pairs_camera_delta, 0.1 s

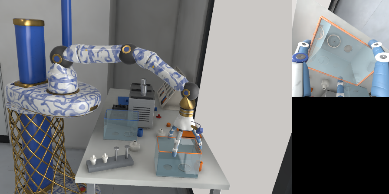R 155 214 1003, -9 95 31, -100 -8 -6, 142, tips 0 -84 145, 73 42 145, -72 42 145. Base. Camera 1349, 9 -94 -32

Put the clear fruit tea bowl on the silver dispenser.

position x=+0 y=+0 z=+0 grip=-9 thumb thumb_x=+0 thumb_y=+14 thumb_z=+3 index index_x=-24 index_y=-14 index_z=+7 middle middle_x=+25 middle_y=-14 middle_z=+6
